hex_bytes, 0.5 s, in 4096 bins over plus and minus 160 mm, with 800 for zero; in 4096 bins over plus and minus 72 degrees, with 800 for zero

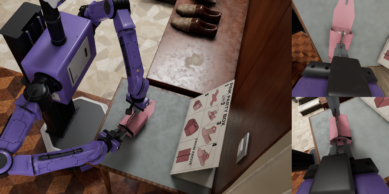R -50 1219 558, 48 55 69, 82 0 -57, 20. L 21 1192 659, 1 100 0, 82 0 -57, 3. Base. Camera 2052, 4 85 52, 100 -5 0

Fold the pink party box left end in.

8297E6824800800800C948057EA7FA800800800FFF800800800
